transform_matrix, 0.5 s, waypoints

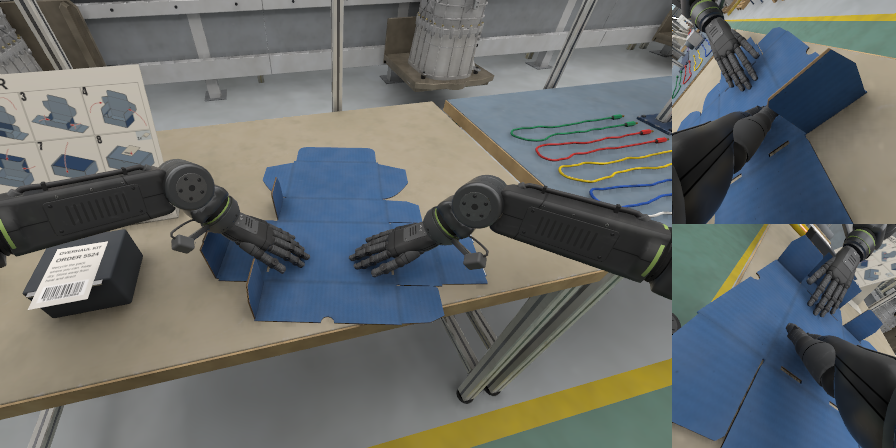R 486 -120 -8, 2 -4 -100, 15 99 -4, 26, tips 46 87 62, 22 120 82, 3 131 83, -15 121 82, -34 104 70. L 493 149 1, -1 13 -99, -9 99 13, 26, tips 47 -87 63, 23 -121 81, 3 -132 82, -15 -122 82, -34 -104 71. Base. Head 0 45. Camera 130 0 471, 71 0 -70, 0 -100 0
right matrix: -0.989 0.150 0.015 0.486 0.150 0.988 -0.039 -0.120 -0.021 -0.036 -0.999 -0.008; gripper: 0.026; thumb: 0.046 0.087 0.062; index: 0.022 0.120 0.082; middle: 0.003 0.131 0.083; ring: -0.015 0.121 0.082; little: -0.034 0.104 0.070
left matrix: -0.996 -0.092 -0.009 0.493 -0.092 0.987 0.135 0.149 -0.004 0.135 -0.991 0.001; gripper: 0.026; thumb: 0.047 -0.087 0.063; index: 0.023 -0.121 0.081; middle: 0.003 -0.132 0.082; ring: -0.015 -0.122 0.082; little: -0.034 -0.104 0.071
base: 0.000 0.000 0.000
head: 0.002 0.781

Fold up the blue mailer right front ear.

right matrix: -0.989 0.144 -0.018 0.486 0.145 0.980 -0.135 -0.112 -0.001 -0.137 -0.991 0.034; gripper: 0.010; thumb: 0.047 0.087 0.062; index: 0.023 0.120 0.082; middle: 0.005 0.099 0.107; ring: -0.015 0.120 0.083
left matrix: -0.996 -0.092 -0.012 0.494 -0.092 0.986 0.140 0.148 -0.001 0.140 -0.990 -0.026; gripper: 0.016; thumb: 0.047 -0.088 0.063; index: 0.023 -0.120 0.082; middle: 0.003 -0.128 0.086; ring: -0.014 -0.122 0.081
base: 0.000 0.000 0.001
head: 0.009 0.781
